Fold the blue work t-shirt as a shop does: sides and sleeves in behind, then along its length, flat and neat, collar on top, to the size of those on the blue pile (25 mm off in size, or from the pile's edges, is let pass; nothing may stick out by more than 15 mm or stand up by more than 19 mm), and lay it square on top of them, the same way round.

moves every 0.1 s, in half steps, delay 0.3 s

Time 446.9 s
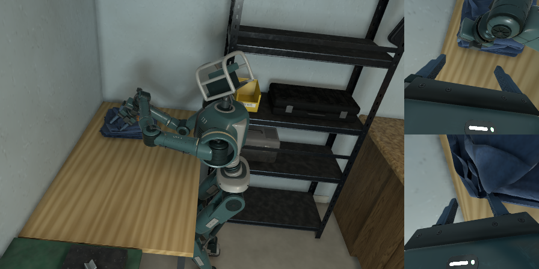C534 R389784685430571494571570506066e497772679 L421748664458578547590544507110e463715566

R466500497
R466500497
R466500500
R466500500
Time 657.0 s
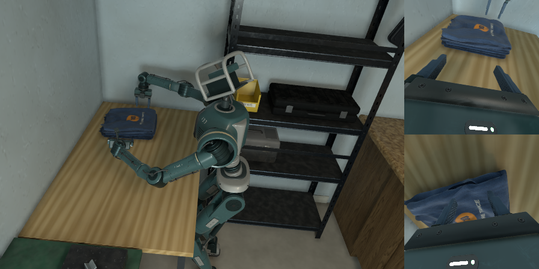C534 R425781748495600500600505496068e497729718 L412779644490536593599507508108e473757542

R498506499
R498508499498498499500
R500510500498498499500
R500512500
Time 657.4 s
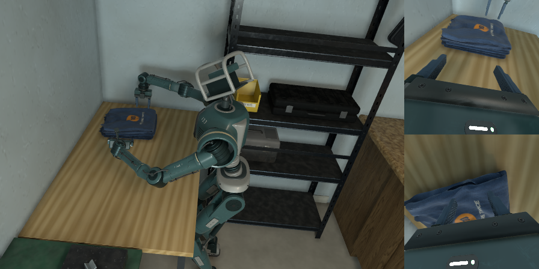C534 R425782748495600501600505497068e497729718 L412779644490536593599507508108e473757542

R500514500501498498500
R500514500
R498512499500498500500
R500512500
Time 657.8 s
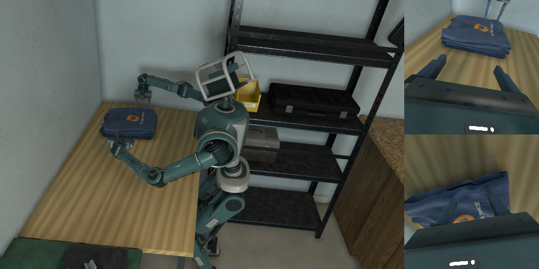C534 R425785748496600500600504499068e496730717 L412779644490536593599507508108e473757542

R500514500
R500514500
R500512500
R500512500
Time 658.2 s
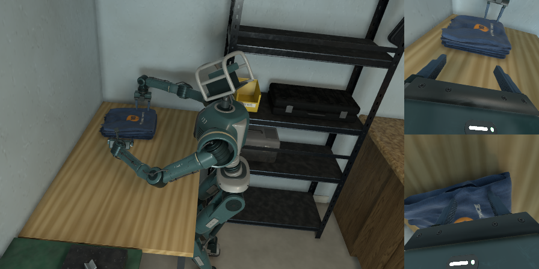C534 R425788748496600500600504499068e495731716 L412779644490536593599507508108e473757542

R500512500
R500512500
R500512500
R500512500
